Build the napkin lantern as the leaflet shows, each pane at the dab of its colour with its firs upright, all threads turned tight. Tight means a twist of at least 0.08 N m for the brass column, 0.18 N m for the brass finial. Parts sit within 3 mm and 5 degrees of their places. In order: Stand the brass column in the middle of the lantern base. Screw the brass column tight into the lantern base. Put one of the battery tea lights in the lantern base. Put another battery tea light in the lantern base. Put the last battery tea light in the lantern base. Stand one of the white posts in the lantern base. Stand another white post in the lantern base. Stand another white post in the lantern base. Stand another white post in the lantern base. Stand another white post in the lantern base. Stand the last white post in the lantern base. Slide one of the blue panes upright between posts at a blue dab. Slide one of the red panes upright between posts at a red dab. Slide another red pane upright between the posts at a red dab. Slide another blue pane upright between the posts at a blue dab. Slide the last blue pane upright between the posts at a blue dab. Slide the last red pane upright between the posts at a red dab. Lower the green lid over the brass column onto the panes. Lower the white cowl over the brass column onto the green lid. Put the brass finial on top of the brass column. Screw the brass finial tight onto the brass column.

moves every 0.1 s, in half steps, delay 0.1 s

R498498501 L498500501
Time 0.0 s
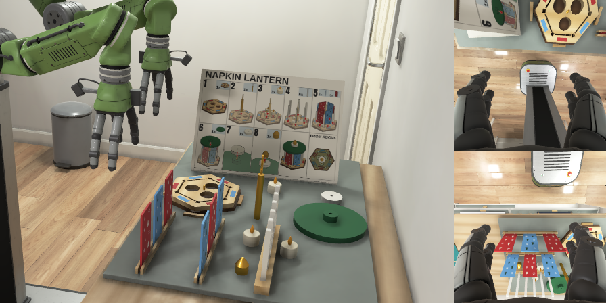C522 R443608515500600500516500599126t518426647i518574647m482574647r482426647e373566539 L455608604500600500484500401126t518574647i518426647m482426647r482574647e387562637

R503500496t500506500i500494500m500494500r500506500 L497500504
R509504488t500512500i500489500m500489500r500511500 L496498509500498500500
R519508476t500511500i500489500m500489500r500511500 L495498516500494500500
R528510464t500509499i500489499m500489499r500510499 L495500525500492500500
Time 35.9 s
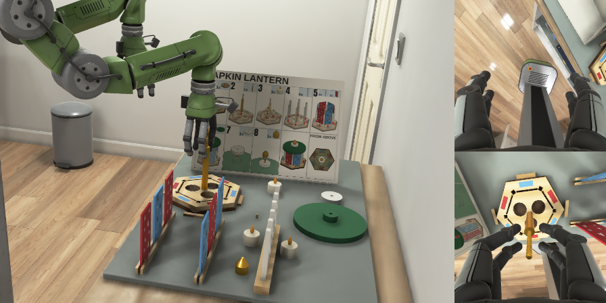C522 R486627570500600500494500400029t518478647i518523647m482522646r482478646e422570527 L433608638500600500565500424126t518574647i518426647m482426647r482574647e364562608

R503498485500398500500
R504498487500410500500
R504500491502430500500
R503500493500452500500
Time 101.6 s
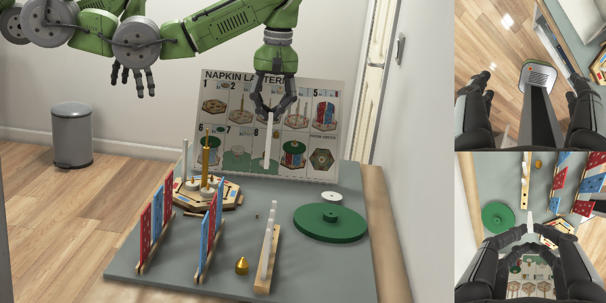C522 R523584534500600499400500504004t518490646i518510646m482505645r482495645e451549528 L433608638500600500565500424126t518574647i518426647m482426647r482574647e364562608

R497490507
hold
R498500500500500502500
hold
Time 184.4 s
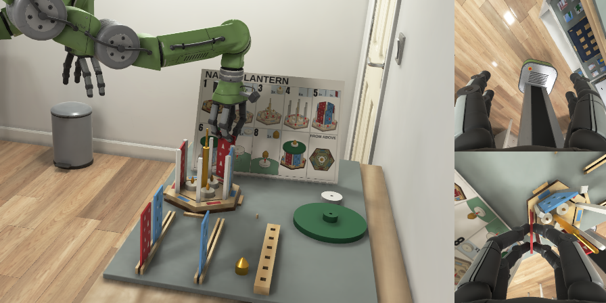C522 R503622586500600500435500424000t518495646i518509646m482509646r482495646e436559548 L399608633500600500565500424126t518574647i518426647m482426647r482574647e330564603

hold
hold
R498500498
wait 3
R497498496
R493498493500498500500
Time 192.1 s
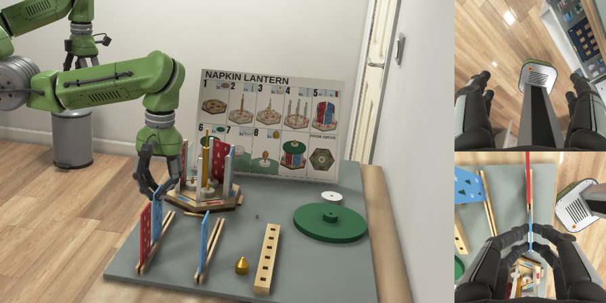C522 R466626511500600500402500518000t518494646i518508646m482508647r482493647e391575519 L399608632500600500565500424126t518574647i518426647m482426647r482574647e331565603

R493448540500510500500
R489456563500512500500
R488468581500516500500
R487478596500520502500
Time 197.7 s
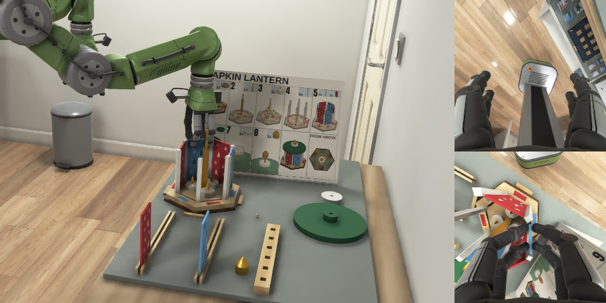C522 R485627585499600500464500593006t518489645i518511646m482510647r482490646e421573543 L399608633500600500565500424126t518574647i518426647m482426647r482574647e330565603

Ri500504500m500504499r500496499
Ri500506501m500505500r500495500
Ri500506501m500506501r500494501
Rt500499500m500505501r500494501
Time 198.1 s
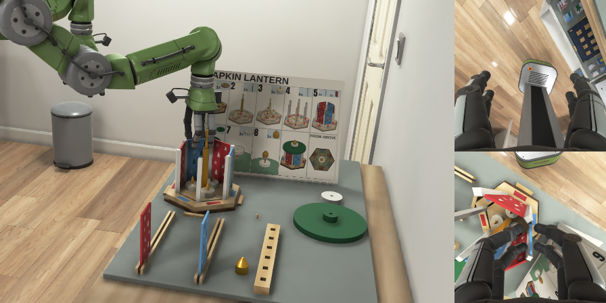C522 R485627585499600500464500593018t518482646i518516646m482515646r482485646e421573543 L399608633500600500565500424126t518574647i518426647m482426647r482574647e330565603

Rr500496501
hold
hold
R498484500500500498500
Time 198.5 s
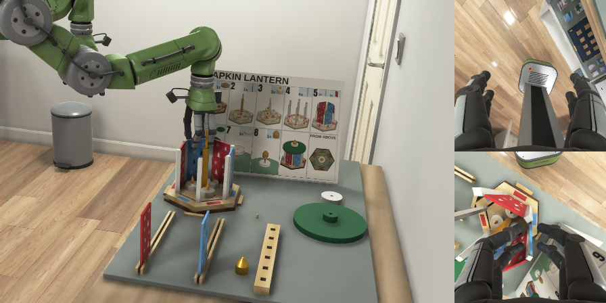C522 R485627585499600500464500593022t518481646i518519646m482519646r482481647e421573543 L399608633500600500565500424126t518574647i518426647m482426647r482574647e330565603

R498466498500498498500
R500440486500492498500
R501420469500486500500
R509412450500478500500
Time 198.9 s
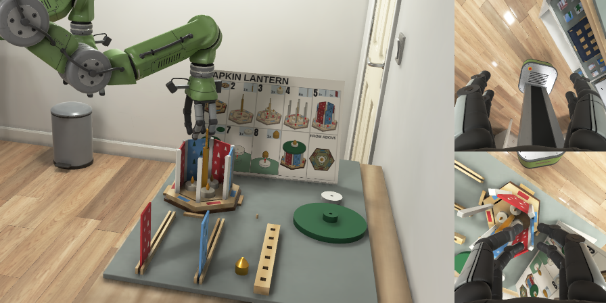C522 R485615582500600500459500591022t518481646i518519646m482519646r482481647e421571542 L399608633500600500565500424126t518574647i518426647m482426647r482574647e330565603

R516420428500470500500
R519442401498466502500
R519464381498464502500
R519484369498462500500
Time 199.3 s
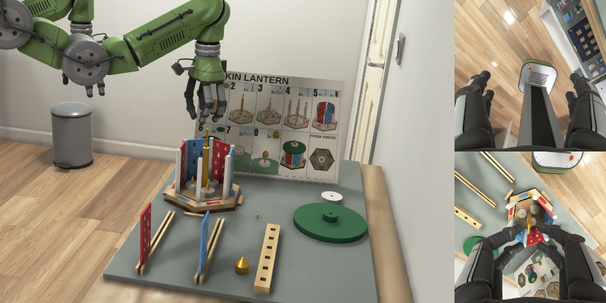C522 R489602563500600501439500579022t518481646i518519646m482519646r482481647e422565534 L399608633500600500565500424126t518574647i518426647m482426647r482574647e331565603

R516500363498460500500
R514512363498460500500
R512520364498460500500
R509526366498460500500
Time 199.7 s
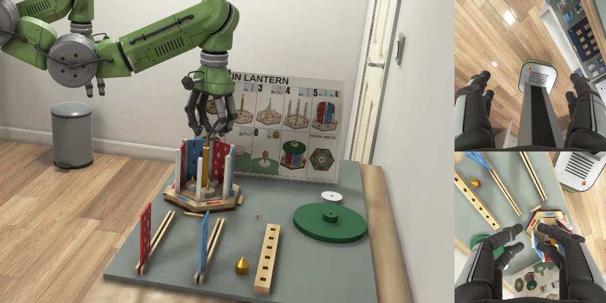C522 R493604534500600501418500558022t518481646i518519646m482519646r482481647e420564524 L399608632500600500565500424126t518574647i518426647m482426647r482574647e331565603

R507532367498462500500
R505536369498466498500
R502542372498468498500
R497548379498470498500
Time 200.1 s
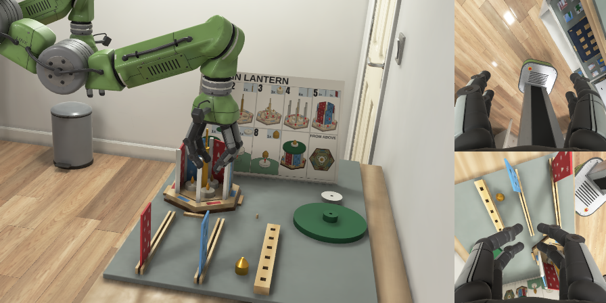C522 R494612505500600501406500534022t518481646i518519646m482519646r482481647e419566515 L399608632500600500565500424126t518574647i518426647m482426647r482574647e331565603

R495550389498474500500
R492550410498482498500
R490548435498488498500
R490538467500492498500
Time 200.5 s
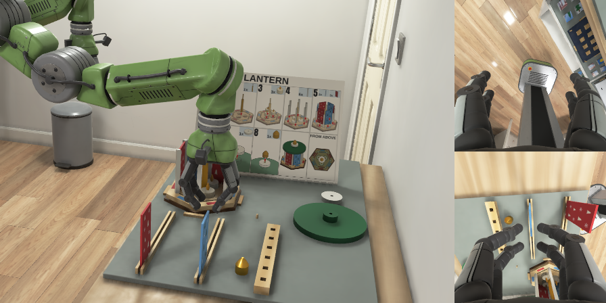C522 R493623485499600500402499520022t518481646i518519646m482519646r482481647e420568509 L399608632500600500565500424126t518574647i518426647m482426647r482574647e331565603

R493522493
R495510505
hold
hold
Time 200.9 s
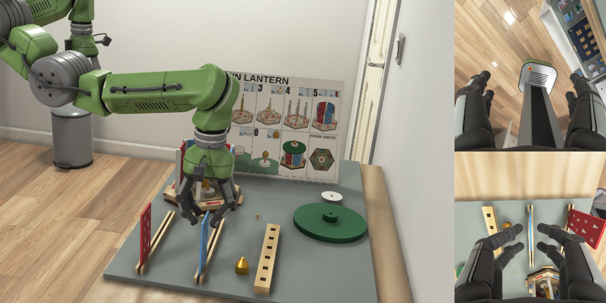C522 R492627485500600500402500518022t518481646i518519646m482519646r482481647e419569509 L399608632500600500565500424126t518574647i518426647m482426647r482574647e331565603

Re502478502
hold
hold
Re502484502
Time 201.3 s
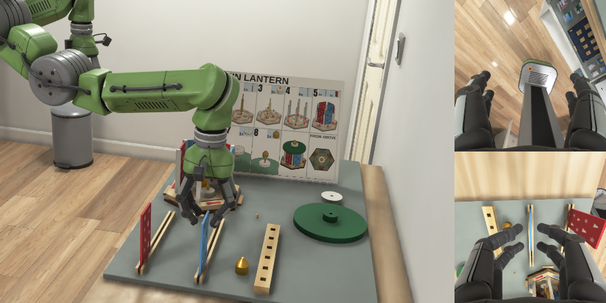C522 R492627485500600500402500518022t518481646i518519646m482519646r482481647e419569509 L399608632500600500565500424126t518574647i518426647m482426647r482574647e331565603

Re502484500
Re502486500
hold
R498502498t500504500i500496500m500496500r500505500e500490500 Le500502500
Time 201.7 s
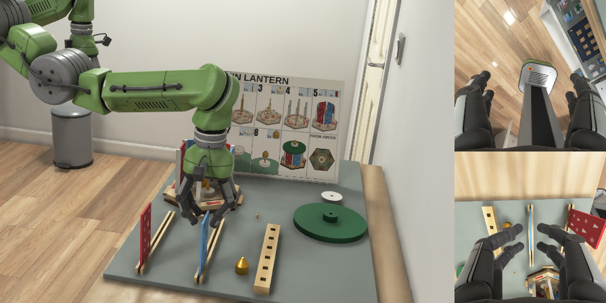C522 R492627485500600500402500518022t518481646i518519646m482519646r482481647e419568509 L399608632500600500565500424126t518574647i518426647m482426647r482574647e331565603

R496508499
R496510499t500504500m500495500r500505500
Rt500504500i500496500m500495500r500505500
Rt500504500i500496500m500495500r500505500
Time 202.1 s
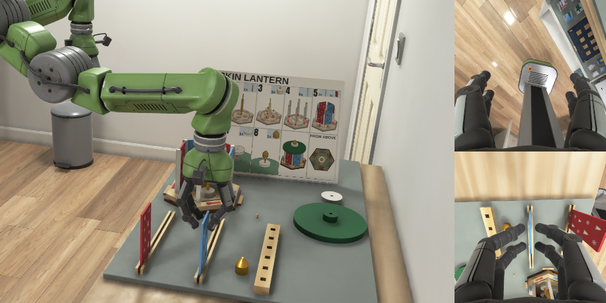C522 R492628484500600500402500518013t518486646i518515646m482514646r482486647e419567509 L399608632500600500565500424126t518574647i518426647m482426647r482574647e331565603

R496498501498500500500t500504500i500496500m500495500r500505500
Rt500504500i500496500m500495500r500505500
Rt500504500i500496500m500495500r500505500
Rt500504500i500496500m500495500r500505500
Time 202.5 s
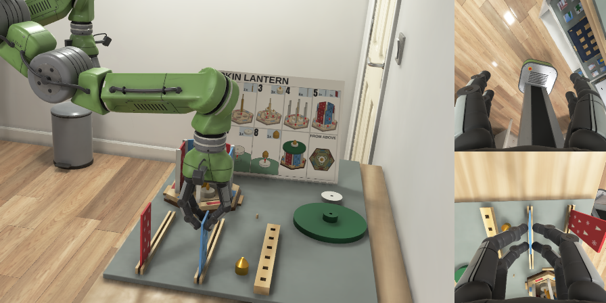C522 R492628484500600500402500518005t518490646i518511646m482509647r482491647e419567509 L399608632500600500565500424126t518574647i518426647m482426647r482574647e331565603

R498498500t500504500i500496500m500500499r500501499
Rt500501500i500499500m500497499r500503499
Rt500505497i500492496m500490495r500510495
Rt500510495i500485493m500482492r500517492
Rt500513493i500481490m500478489r500521489
R498490500
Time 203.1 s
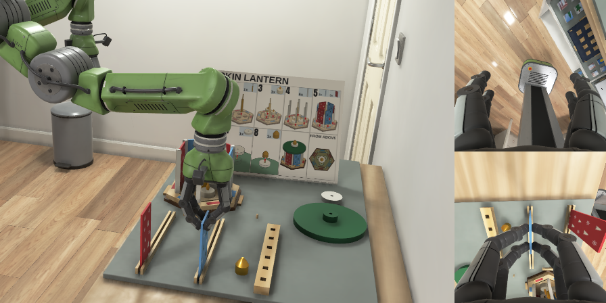C522 R492628484500600499402500518000t518493646i518508646m482508646r482493647e419567509 L399608632500600500565500424126t518574647i518426647m482426647r482574647e331565603

R498474498m500480490
R496460503500498500500
R496452513500490500500
R491456532500480500500
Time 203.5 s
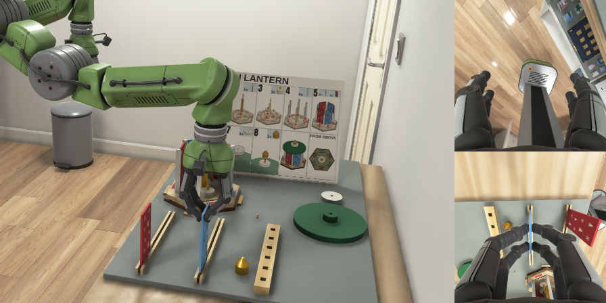C522 R492621485500600499401500515000t518493646i518508646m482507646r482493647e419565509 L399608632500600500565500424126t518574647i518426647m482426647r482574647e331565603

R486466557500470500500
R480478581500464500500
R477486598500458500500
R473494610502454502500
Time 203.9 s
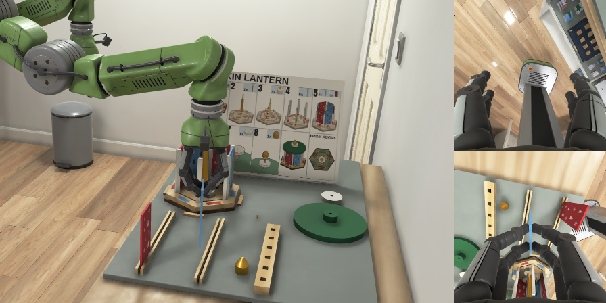C522 R489617498500600499400500493000t518493646i518508646m482507646r482493647e415565513 L399608632500600500565500424126t518574647i518426647m482426647r482574647e331565603

R472498619502450502500
R471504623500450502500
R471506623500450500500
R472508619502452500500
